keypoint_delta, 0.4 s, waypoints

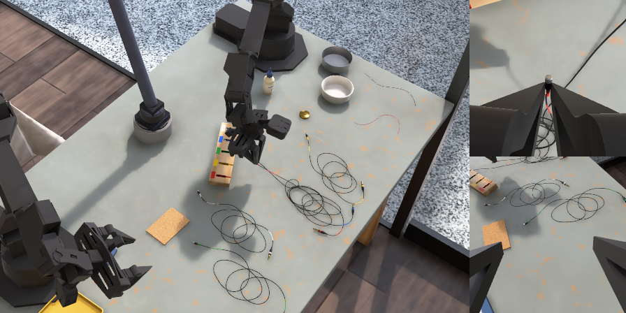R -127 1138 690, 64 62 46, 54 7 -84, 66. L 124 1288 1064, 29 94 -17, 43 2 90, 4. Camera 1338, 4 77 64, 100 -5 0

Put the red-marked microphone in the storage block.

R500500500500500500500500500 L470498465463511522475512527
